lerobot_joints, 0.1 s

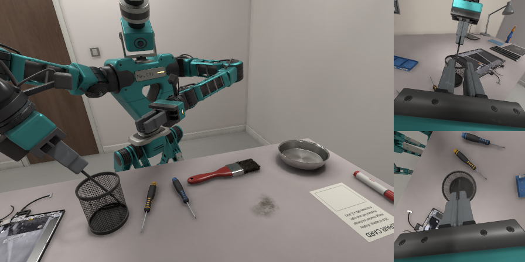R joints -42 118 35 68 -42 93 -98, 448 -436 172, -5 43 -90, 100 9 -1, 5. L joints 88 6 -99 98 -18 -15 -74, 409 -255 179, 22 -97 -9, -98 -22 0, 20. Torso joints 140. Camera 846 -504 369, -64 65 -41, 73 68 -7
{"right_j1.pos": -42.3, "right_j2.pos": 118.4, "right_j3.pos": 35.4, "right_j4.pos": 68.4, "right_j5.pos": -41.6, "right_j6.pos": 92.9, "right_j7.pos": -98.4, "right_grip.pos": 5, "left_j1.pos": 88.2, "left_j2.pos": 6.1, "left_j3.pos": -99.1, "left_j4.pos": 97.7, "left_j5.pos": -17.5, "left_j6.pos": -14.9, "left_j7.pos": -73.7, "left_grip.pos": 21, "t1.pos": 139.6}

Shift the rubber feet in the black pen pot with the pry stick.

{"right_j1.pos": -41.9, "right_j2.pos": 118.2, "right_j3.pos": 35.3, "right_j4.pos": 69.2, "right_j5.pos": -41.7, "right_j6.pos": 92.6, "right_j7.pos": -98.0, "right_grip.pos": 0, "left_j1.pos": 88.2, "left_j2.pos": 6.1, "left_j3.pos": -99.1, "left_j4.pos": 97.7, "left_j5.pos": -17.5, "left_j6.pos": -14.9, "left_j7.pos": -73.6, "left_grip.pos": 21, "t1.pos": 139.6}
